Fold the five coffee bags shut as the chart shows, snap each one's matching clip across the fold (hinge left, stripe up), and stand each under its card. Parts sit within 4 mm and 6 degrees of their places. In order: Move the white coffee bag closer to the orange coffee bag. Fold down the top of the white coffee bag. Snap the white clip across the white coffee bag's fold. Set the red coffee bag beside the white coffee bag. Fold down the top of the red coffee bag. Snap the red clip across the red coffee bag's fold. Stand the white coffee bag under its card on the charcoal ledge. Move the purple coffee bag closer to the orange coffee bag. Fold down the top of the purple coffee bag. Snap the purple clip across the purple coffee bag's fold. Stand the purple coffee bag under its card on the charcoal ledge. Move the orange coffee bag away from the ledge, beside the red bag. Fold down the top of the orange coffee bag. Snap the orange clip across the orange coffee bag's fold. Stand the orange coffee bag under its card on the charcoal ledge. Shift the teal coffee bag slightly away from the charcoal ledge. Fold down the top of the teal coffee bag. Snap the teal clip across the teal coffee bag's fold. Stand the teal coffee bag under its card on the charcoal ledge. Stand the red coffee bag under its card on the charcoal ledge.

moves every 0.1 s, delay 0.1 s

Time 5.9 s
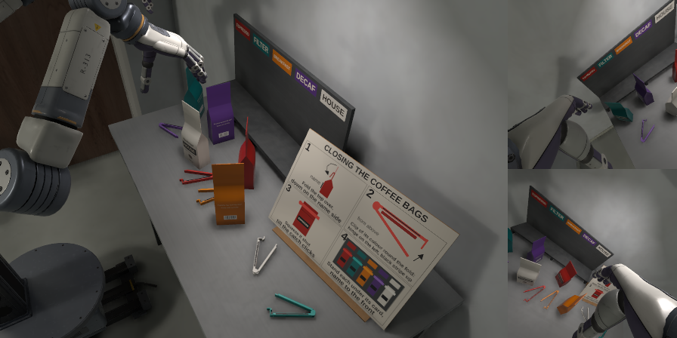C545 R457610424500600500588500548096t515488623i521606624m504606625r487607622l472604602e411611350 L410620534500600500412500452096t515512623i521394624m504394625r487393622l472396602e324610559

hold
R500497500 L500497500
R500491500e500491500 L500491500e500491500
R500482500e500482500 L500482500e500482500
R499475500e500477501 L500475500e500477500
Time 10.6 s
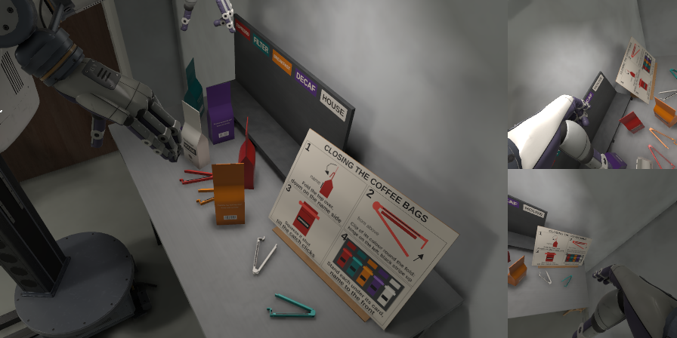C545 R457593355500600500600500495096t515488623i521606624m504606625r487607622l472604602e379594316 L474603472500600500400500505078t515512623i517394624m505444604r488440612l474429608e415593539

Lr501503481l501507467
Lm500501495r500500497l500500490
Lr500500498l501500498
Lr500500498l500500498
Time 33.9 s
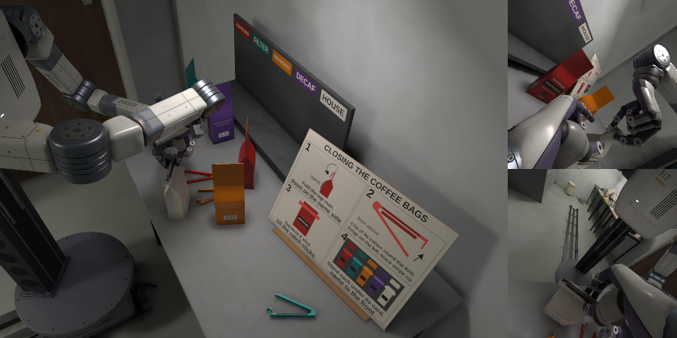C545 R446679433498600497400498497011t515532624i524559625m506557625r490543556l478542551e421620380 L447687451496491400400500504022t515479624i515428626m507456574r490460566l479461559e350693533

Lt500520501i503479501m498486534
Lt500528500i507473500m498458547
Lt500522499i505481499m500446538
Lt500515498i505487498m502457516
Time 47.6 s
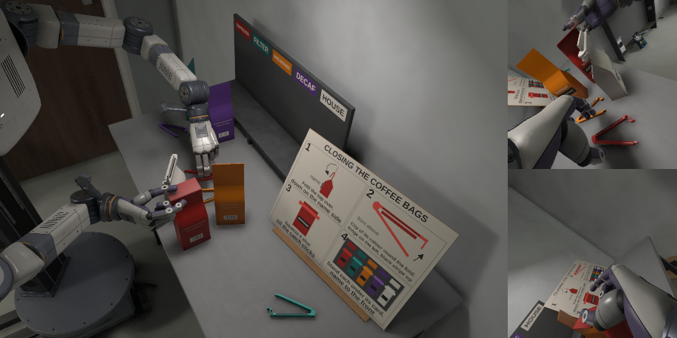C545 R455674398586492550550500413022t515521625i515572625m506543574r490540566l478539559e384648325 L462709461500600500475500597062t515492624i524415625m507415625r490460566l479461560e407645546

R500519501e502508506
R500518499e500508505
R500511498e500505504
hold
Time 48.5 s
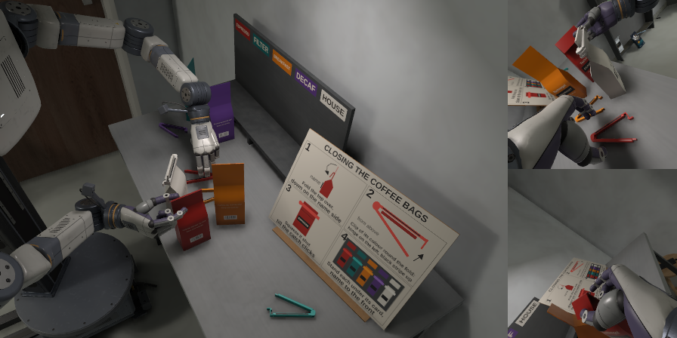C545 R455682398586491550550500413021t515521625i515570626m506543574r490540566l478539559e385652328 L462710461500600500475500597057t515489624i524418625m507417625r490460566l479461560e407645546

R497503504i500494500 L500521500t500496500i500505500m500505500
R499502502i500494500 L500520500t500496500i500505500m500505500e501506495
Ri500494500 L499516499t500496500i500505500m500505500
R500501500i501494500 L500509500t500496500i500505500m500505500
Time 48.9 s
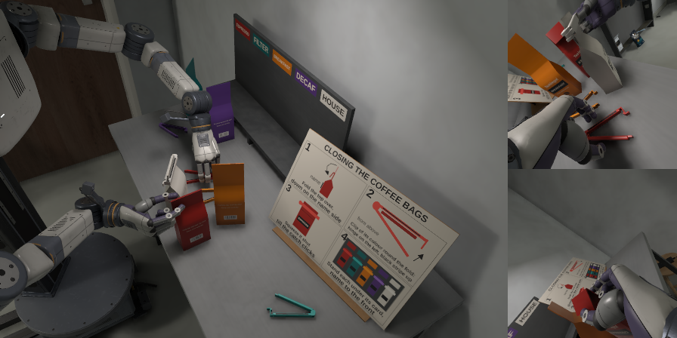C545 R454683400587491549549500413016t515522625i515563626m506543574r490540566l478539559e385653329 L462718461500600500475500597045t515484624i524424625m507423625r490460566l479461560e406649544

R501501499i501494500 L500504500t500496500i500505500m500505500
R501501498i501494500 Lt500496500i500505500m500505500
R501501498t500504499i500497499 Lt500496500i500505500m500505500
R502501498t500507499i500496498m500500498r500500498l501500499 L500500500t500496500i500505500m500505500
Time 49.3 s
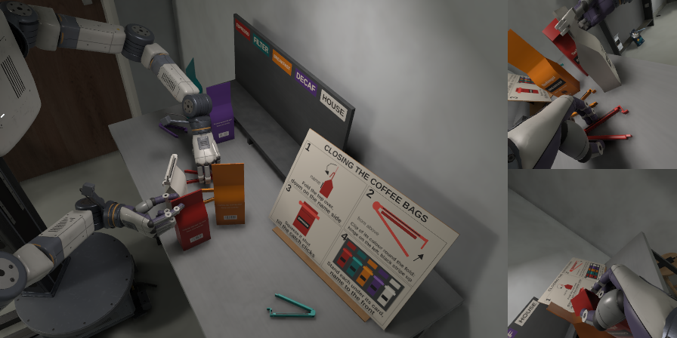C545 R454683399587491549549500413014t515521625i516557626m506543574r490540566l478539559e385653329 L462720461500600500475500597035t515480624i524430625m507430625r490460566l479461560e406649543

R502501497m500500497r500500497l501500498 Lt500495500i500505500m500505500
R502500496t500506499i501496499m500500497l500500497 Lt500495500i500505500m500505500
R501500497m500500497r500500497 Lt500495500i500505500m500505500
R501500497m500500497l500500498 Lt500495500i500505500m500505500
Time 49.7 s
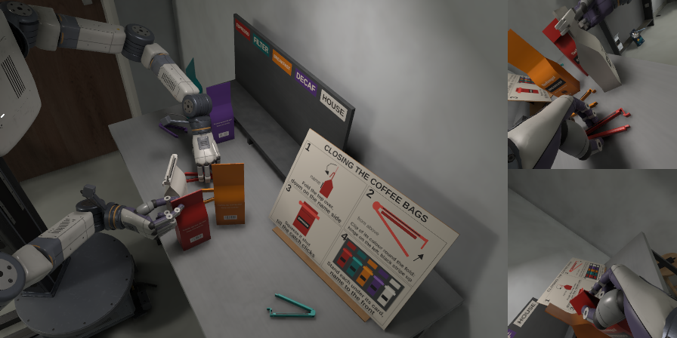C545 R455684398587491549549500413007t515527624i517554625m506543571r490540563l479540557e385653329 L462720461500600500475500597023t515474625i524436625m507436625r490460566l479461560e406649543

R501500498i500498500r500501498 Lt500495500i500505500m500506500
R501500498t500502500 Lt500495500i500505500m500506500
Rt500503500 Lt500498499i500501499m500501499
Ri500498499 Lt500493498i499502499m499502498r500500499l500499499
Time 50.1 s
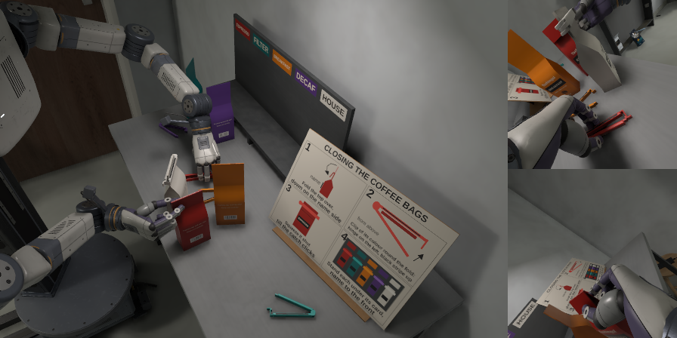C545 R455684397587491549549500413005t515528624i517553625m506543569r490541561l479540555e384653328 L462720461500600500475500597016t515472625i524441626m507440626r490460566l479461560e406649543

Rt500504499i500497499 Lt500492498m499502498r500500497l501500497
Rt500503500 Li499503499m500503499l501500497
Lm500504499r500500497l501500497
Lr500500497l500500497
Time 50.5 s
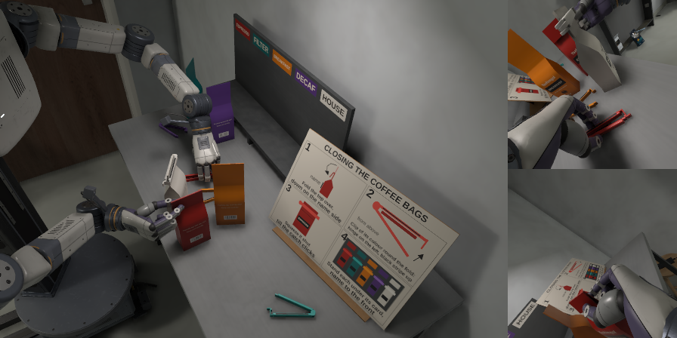C545 R455684397587491549549500413002t515530624i517551624m506543569r490541561l479540555e384653328 L462720461500600500475500597015t515470624i523440625m506440625r490460563l479461557e406649543

Rt500503500i500498500
Rl500501499 Lr500499497l500499498
Ri501497499
Rt501503499i501496499
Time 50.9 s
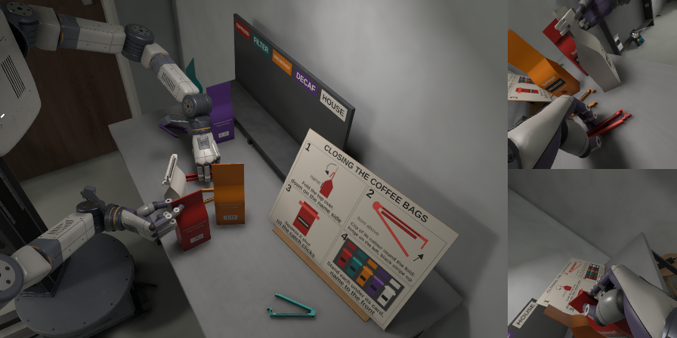C545 R455684397587491549549500413001t515531624i517551625m506543569r490541561l478540555e384653328 L462720461500600500475500597015t515471625i523440625m506440626r490459560l479460554e406649543

Rt501503499 L500498500
L500489500
Ri500497499 L500478500
L501471498501500500500
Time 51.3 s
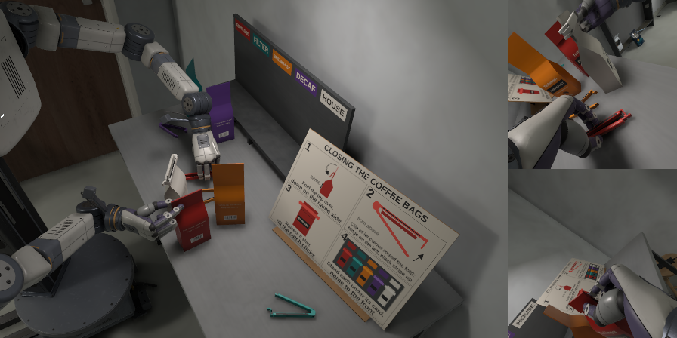C545 R455684397587491549549500413000t515532624i517549625m506543569r490541561l478541555e384653328 L462717461500600500475500597015t515471625i523440625m506440626r490459559l479460554e406649544

L503468496
L511462489501499499500
L517457481501498498500
R500502500 L520453475501498497500e519476483
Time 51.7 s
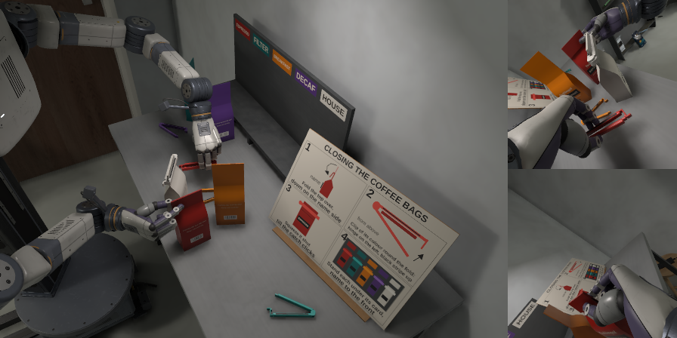C545 R455684397587491549549500413000t515532624i517549625m506543569r490541561l478541555e384653328 L465702458501600501474499597015t515471625i523440625m506440626r490459559l479460554e409643544

R500504500 L519453474501497497500
R500506500 L515452471501496496500
R500507500 L509453468501496497500
R500506500 L501453466501496497500
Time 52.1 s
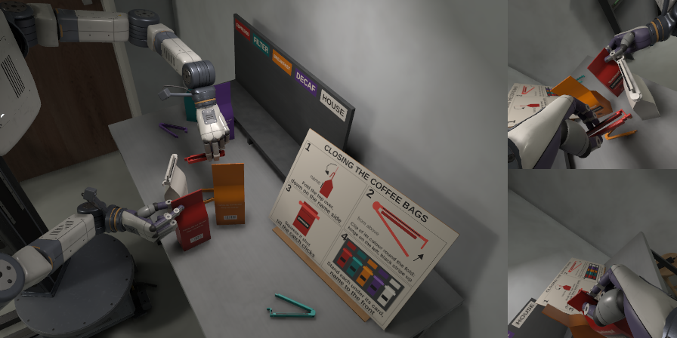C545 R455685397587491549549500413000t516532624i517549625m506543569r490541561l478541555e384653328 L472683446506600503469499595015t515471625i523440625m506440626r490459559l479460554e416634536

R500505500 L494455463501495497500
R500503500 L489460460501493496500
L487466455501492496500e513476469
Rt499503499 L487480450502491496500e513480460
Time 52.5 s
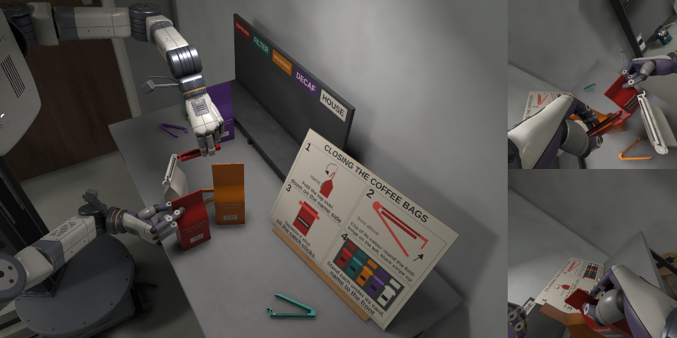C545 R455687397587491549549500413000t516532624i517549625m506543569r490541561l478541555e384654329 L470664430510599505461500592015t515471625i523440625m506440626r490459559l479460554e422624527

Rm500501499 L488493445502489496500e511487454
Rr499500499 L490505448502489496500e508493453
Ri500497499 L492512455501490496500
L495517471500493497500
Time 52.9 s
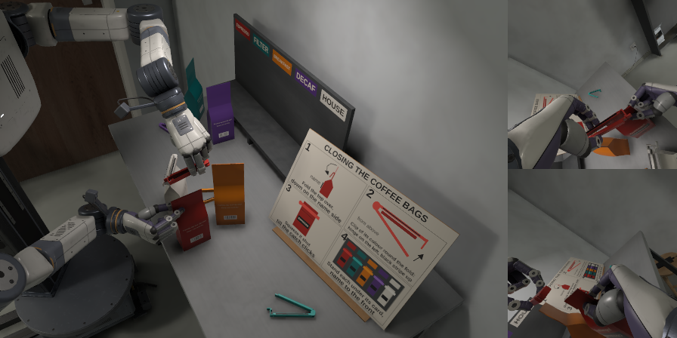C545 R455687397587491549549500413000t516533623i517549625m506544568r490541560l478541555e384654329 L465663409515598510448499586015t515471625i523440625m506440626r490459559l479460554e427618508

L498518486
Rt500503500m500500499 L500512497
Ri501497499
Ri501496499l501500499
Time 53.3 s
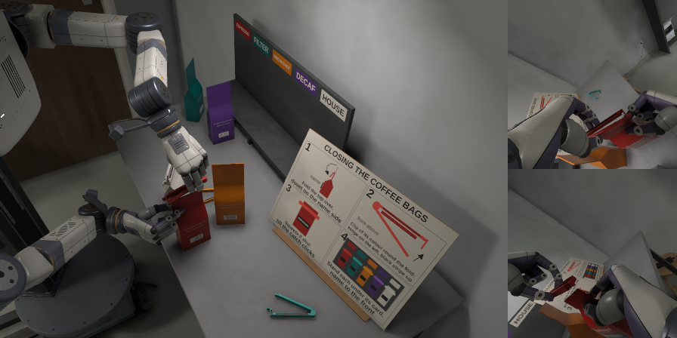C545 R455687397587491549549500413000t516533624i517549625m506544567r490541560l478541554e384654329 L464668403516598510444501583015t515471625i523441625m506440626r490459559l479460554e427621500

Rt500504499r500501499
Ri501495498 L500501500
Rt500506499i501494498 L500503500500499500500
L500505501
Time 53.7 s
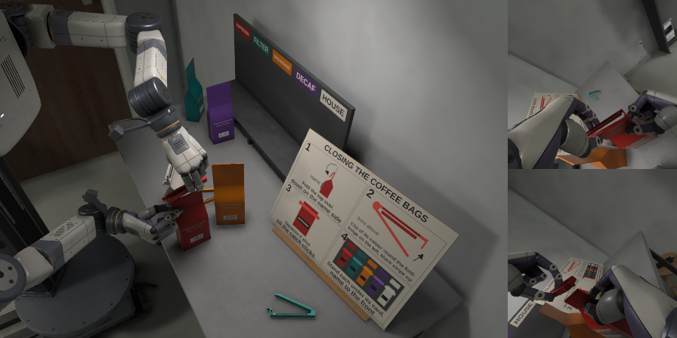C545 R455687397587491549549500413000t516534624i518548625m506544567r490542559l479541554e384654329 L464669403516598510444501583015t515471625i523440625m506440626r490459559l479460554e427621500

L500508501500500499500
L500510501
L500511500
L500510500499500501500
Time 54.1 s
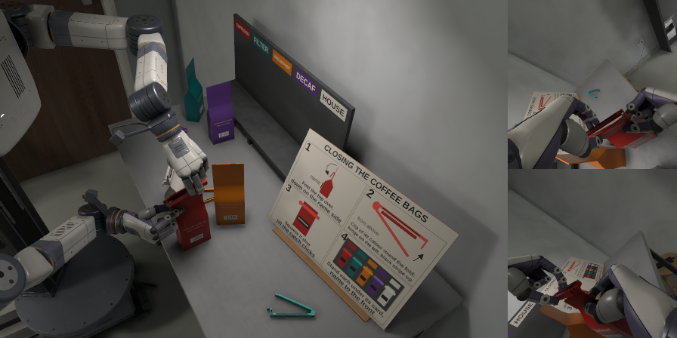C545 R455687397587491549549500413000t516534624i518548625m506544567r490542559l479541554e384654329 L464672404517598510444501583015t515471625i523441625m506440626r490459559l479460554e427623501

L501509500498500502500t499493498r499499499l500499499
L501509500497500504500
L501508500495500508500
L501508501493500512500
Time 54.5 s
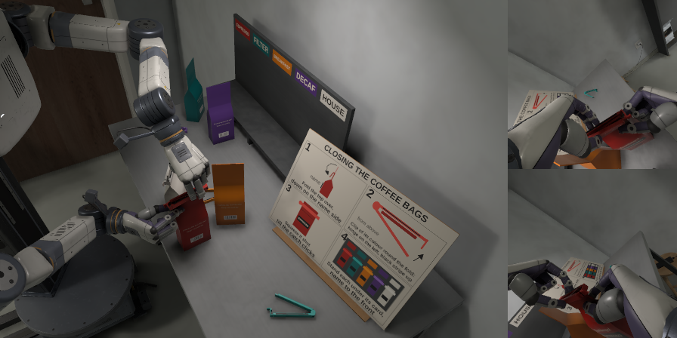C545 R455687397587491549549500413000t516534624i518548625m506544567r490542559l479541554e384654329 L464676403512599507444501583015t515471624i523441625m506440626r490458559l478459553e426626501

L501508501493500511500
L500508500495500508500
L500505500
L500502500499500502500
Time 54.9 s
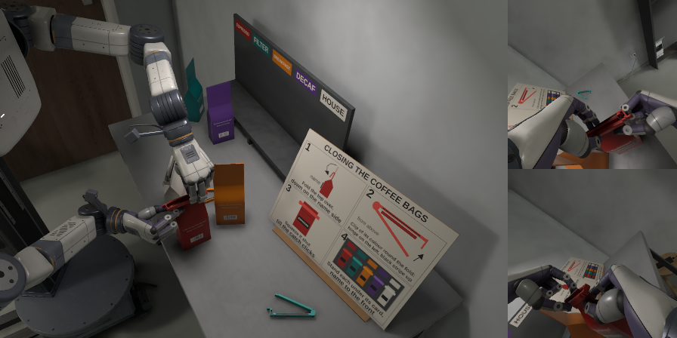C545 R455687397587491549549500413000t516534624i518548625m506544567r490542559l479541554e384654329 L464679403499600499444500583015t515471624i523441625m506440626r490458559l478459553e426631503

hold
hold
Rt500505499i500496499 L500501500t500491498i500503499m500505498
Rt500502500i500499500 Lt501484495i499507498m499508496
Rt500499500i500501500 L500501500t502476492i499511497m499512495
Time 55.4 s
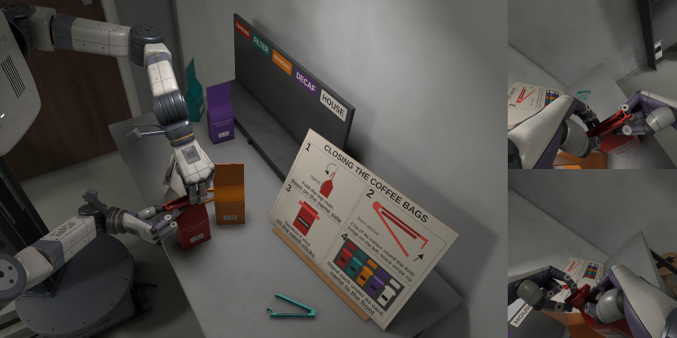C545 R455687397587491549549500413000t516534624i518548625m506544567r490542559l479541554e384654329 L464680403498600498444500583015t515470624i523441625m506440626r490458559l478459553e426631503

Rt500497500i500503501 Lr500499498l500500499
Rt500495500i500504501 Li498510496m500512494
Rt500483500i498522500m500499503r500499503l500500502 Lr500499498
Rt500486500i498521500m500499505r500498503 Ll500499499
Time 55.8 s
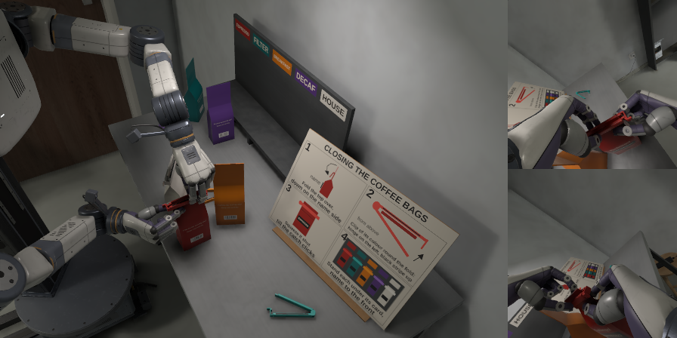C545 R455687397587491549549500413002t516531625i517552626m506544567r490542559l479541554e384654329 L464680403498600498444500583011t515468624i524443625m506441625r490457557l478459552e425631503

Rt499493500m500500506r500498504
Rt499501499i499507499m500500502r500499503l500500502
Rm500500502
R498500499t500502500m500500502r500500502l500500502 Lt502483495i499507498m499508497
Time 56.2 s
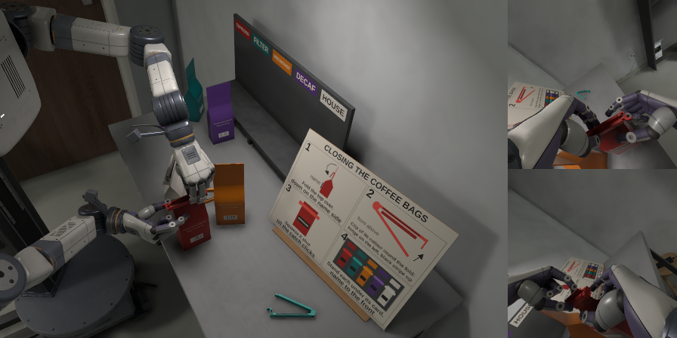C545 R455687397587491549549500413024t515519625i516572626m506544572r490540563l478541556e384654329 L463680403498600498444500583011t515469624i523443625m507442625r490457556l478458551e425631503

R492501496 Lt500494498i500502499m500503499
R484501493499499500500e493496492 Lt500501500i500499500m500499500
R478501490l500499501e490495489 Lt500503500i500497500m500497500
R475500488500499500500r500500501e487495487 Lt500505500i500495500m500495500
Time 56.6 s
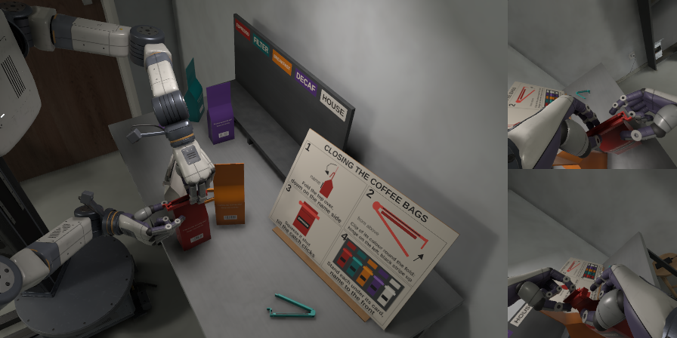C545 R452687396587492549549500413022t515521625i515573625m507544574r490540565l478540558e383654327 L464680403498600498444500583014t515470624i523442625m507441625r490457556l478458551e425631503

R476501489e486497488 Lt500516499i500482500m500483499r500502503l501502503
R481500491l501500501e489497491 L500498500t500527500i500473501m500475500r500503504l501503504
R489500495l501500501 L500488500t500533500i500465501m499470501r500502507l500501503
L498477501501500499500t501526499i500473500m499471501l500500502
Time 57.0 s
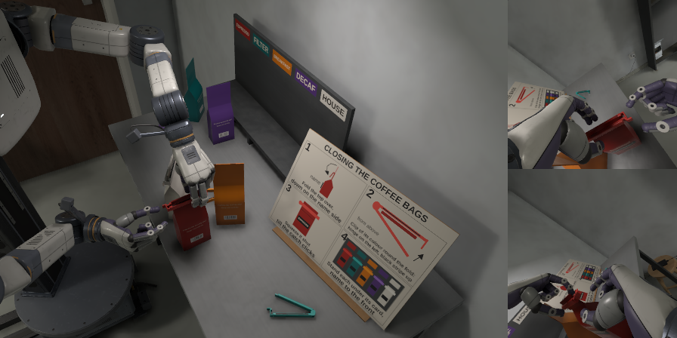C545 R442687391586492550550500413022t515521625i515573625m507544574r490540566l478540559e377652323 L463679403498600498444500583046t515485624i523424626m507424625r490459559l478460554e425631503

L490473505503503493500t501515498i500485498m499479499r500500504l500500502e503479508
R500500500 L479477511507507487500i500493498m500489499
L466485518510510479500r500500502l501500502
L457494523512512472500
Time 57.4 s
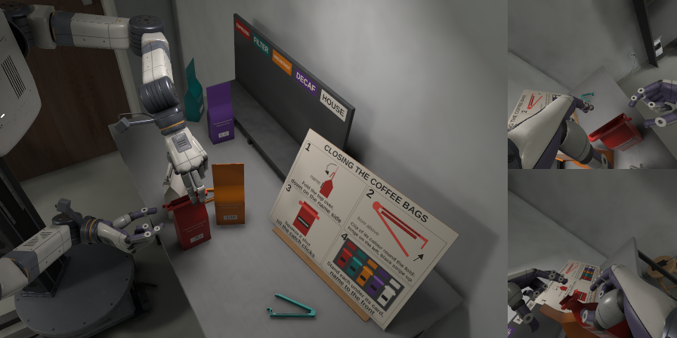C545 R441687391586492550550500414022t515521625i515573625m507544574r490540566l479540559e377652322 L460670406507600503448502585096t515512623i523399626m506395625r490460564l478460556e426624506

L454506526512514469500l501500502
L455515526511515469500
L457526525509517469500
L460533524508518469500l500501501e495521512
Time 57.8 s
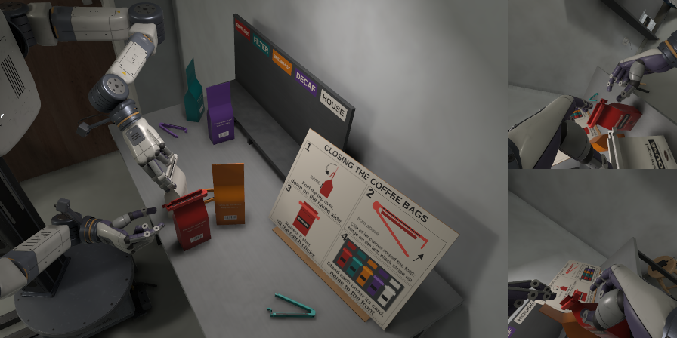C545 R441687391586492550550500414022t515521625i515573625m507544574r490540566l479540559e377652322 L443670416549586512467506594096t515512623i523394624m506394625r490460566l479460558e425621515

L467542524508517470500e493530510
L473548523508516471500e491536509
L481543520506514476500e491530510
L486533515504511482500
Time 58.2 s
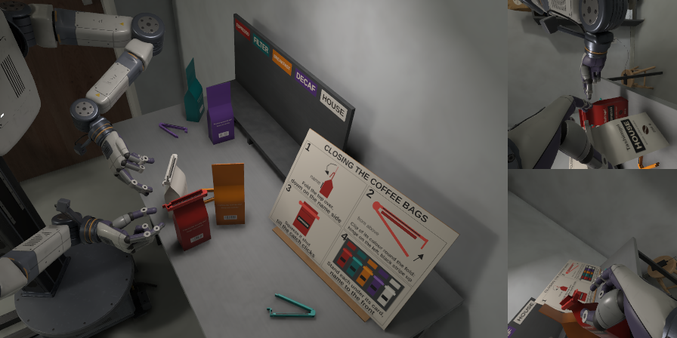C545 R441687391586492550550500414022t515521625i515573625m507544574r490540566l479540559e377652322 L430686426583555504493504600096t516512623i523394624m507394625r490460566l478461559e423633520

L493518508503506490500
hold
hold
hold
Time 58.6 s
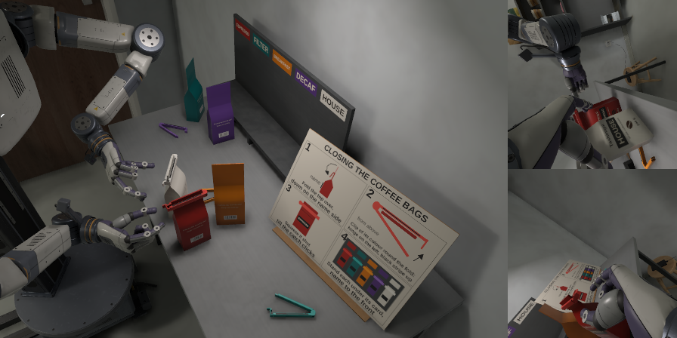C545 R441687391586492550550500414022t515521625i515573625m507544574r490540566l479540559e377652322 L427694430591540496504500600096t516512623i523394624m507394625r490460566l478461559e420639522

L501500500
hold
hold
L501500500
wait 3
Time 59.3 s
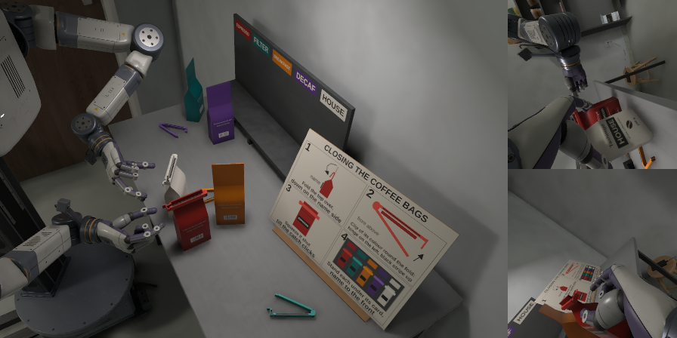C545 R441687391586492550550500414022t515521625i515573625m507544574r490540566l479540559e377652322 L427694430591541497504499600096t516512623i523394624m507394625r490460566l478461559e420639522

L511505500
L522511500
L528514499499500500500e500497503
L528513499e500497501
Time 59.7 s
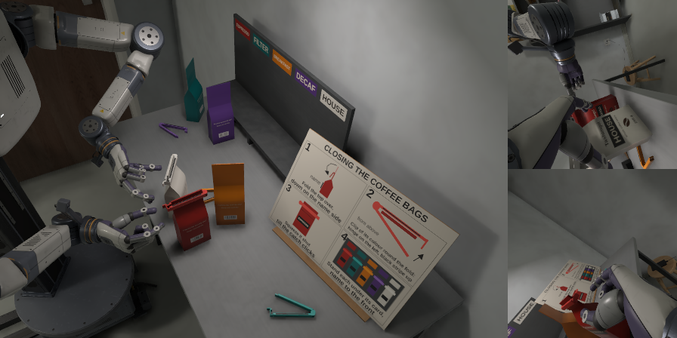C545 R441687391586492550550500414022t515521625i515573625m507544574r490540566l479540559e377652322 L433697430591541497504500600096t516512623i523394624m507394625r490460566l478461559e420639523

L526512499e501497500
L523511500
L514506500
L506502500
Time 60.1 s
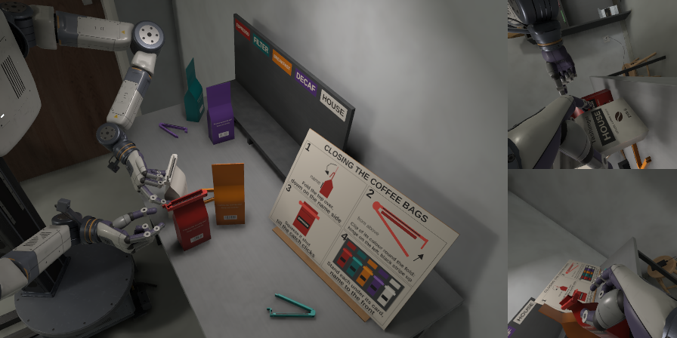C545 R441687391586492550550500414022t515521625i515573625m507544574r490540566l479540559e377652322 L443702429591541496504500600096t516512623i523394624m507394625r490460566l478461559e421638523

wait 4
L499500500
hold
L499500499
hold
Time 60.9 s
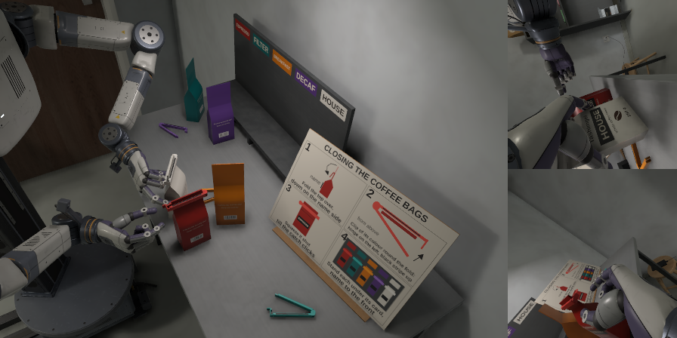C545 R441687391586492550550500414022t515521625i515573625m507544574r490540566l479540559e377652322 L444702429591541496504500600096t516512623i523394624m507394625r490460566l478461559e420638524

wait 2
Lt499495501i500505501m500505500
hold
Lt500496501i500506501m500505500
Lt500494500i500505500m500505500
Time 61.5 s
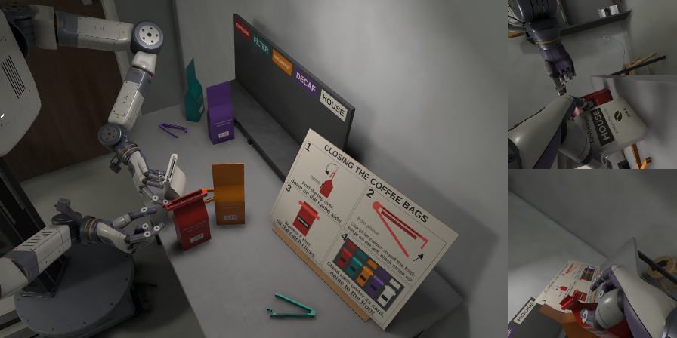C545 R441687391586492550550500414022t515521625i515573625m507544574r490540566l479540559e377652322 L444702429591541496504500600095t515508624i523399625m506398625r490460566l478461559e420638523

Lt500494500i500505500m500505500
Lt500495500i500504500m500505500
Lt500495500i500504500m500505500
Lt500494500i500504500m500505500
Lt500499500i500499500m500505500
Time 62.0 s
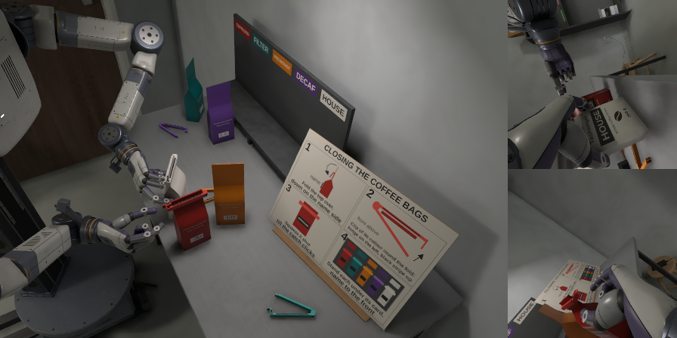C545 R441687391586492550550500414022t515521625i515573625m507544574r490540566l479540559e377652322 L444702429591541496504500600081t515501624i523406626m506405625r490460566l478461559e420638523

Lt500495501i500502500m500502500
Lt500485501i500507501m500505500r500500498l500499498
Lt501476500i500511501m500510499r500500497l501500497
Lt501475499i500511501m500512499l501499497
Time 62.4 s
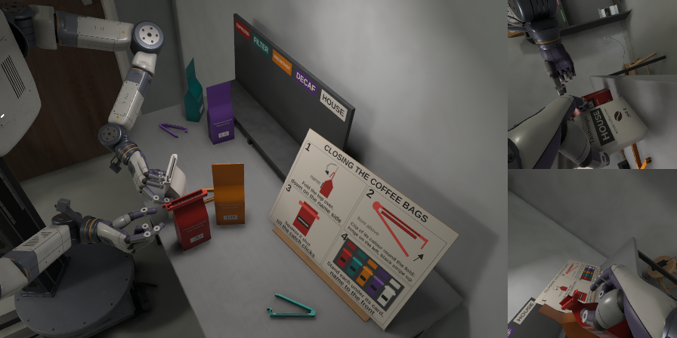C545 R441687391586492550550500414022t515521625i515573625m507544574r490540566l479540559e377652322 L444702429591541496504500600077t515499625i523407625m506407625r490460565l478461559e420638523

Lt501476499i499512500m500512499r500500497l501499498
Lt501477499i499513500m499512499r500500497l501499498
Ll500500498
Lr500500497l500500498
hold
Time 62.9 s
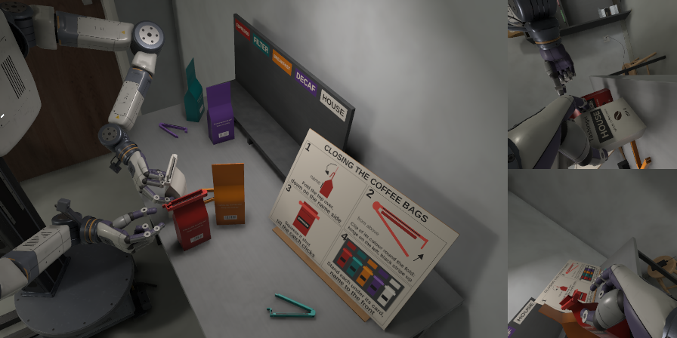C545 R441687391586492550550500414022t515521625i515573625m507544574r490540566l479540559e377652322 L444702429591541496504500600068t515494625i523411626m506410625r490460561l479460555e420638523

Lt501477498i500512500m500512499r500499497l500499498
hold
hold
Lt501478497r500499499l500499498
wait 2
L500488501i499511500r500499499
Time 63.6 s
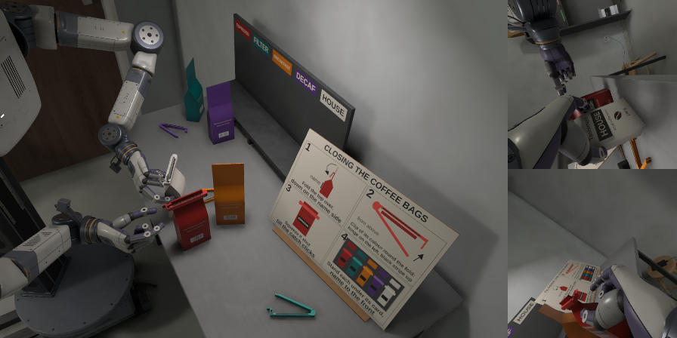C545 R441687391586492550550500414022t515521625i515573625m507544574r490540566l479540559e377652322 L444702429591541496504500600063t515491625i524413626m506413625r490459557l478458551e420638523

L503476502500499500500
L513471507500497500500e503476508
L525476514500494500500e501478510
L540483521500491499500e499481513
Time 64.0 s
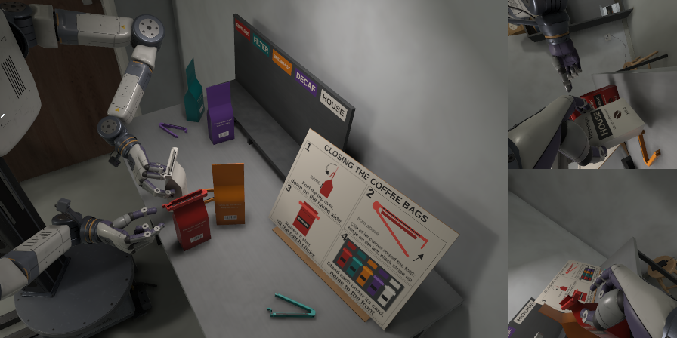C545 R441687391586492550550500414022t515521625i515573625m507544574r490540566l479540559e377652322 L446695431591541498502500600062t516490625i524413626m506413625r490458556l478458550e421632526

L551489526500489500500e498483513
L556491526500488500500e499485508
L557492523500488500500e500489504
L557491519500489499500e501492500
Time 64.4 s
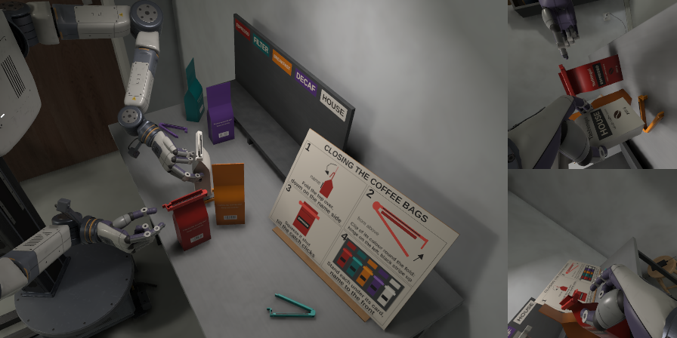C545 R441687391586492550550500414022t515521625i515573625m507544574r490540566l479540559e377652322 L465689441590541512487500599062t516490625i524413626m506413625r490458556l478458550e421625530

L559491518500489500500e503493494
L559491517500489500500e505491489
L559491516500489500500e506494485
L559491516500489500500e506496482
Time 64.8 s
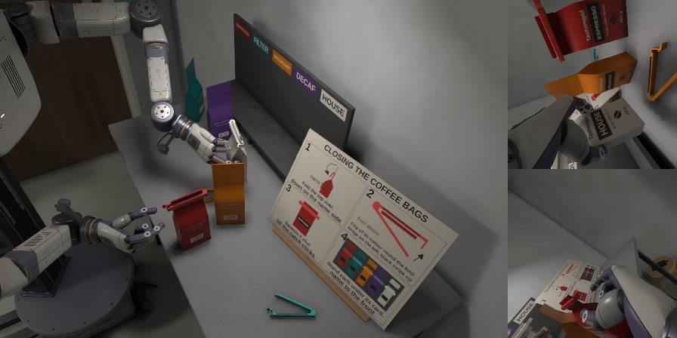C545 R441687391586492550550500413022t515521625i515573625m507544574r490540566l479540559e377652322 L490686449587541526471500596062t516490625i524413626m506413625r490458556l478458550e422622528

L558492515500489500500e507498477
L555494513500490499500e508502472
L550498511500491499500
L540502507t499481498m500510499r499499500
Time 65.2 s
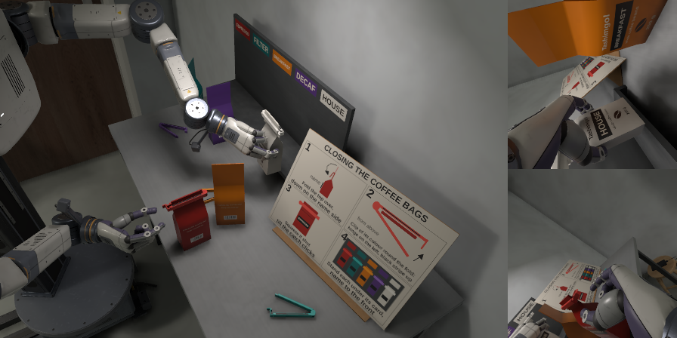C545 R441687391586492550550500413022t515521625i515573625m507544574r490540566l479540559e377652322 L515683456582541540456500590062t516490625i524413626m506413625r490458556l478458550e425621519

L532505503500498500500
L526507501
L522506499
L513505499
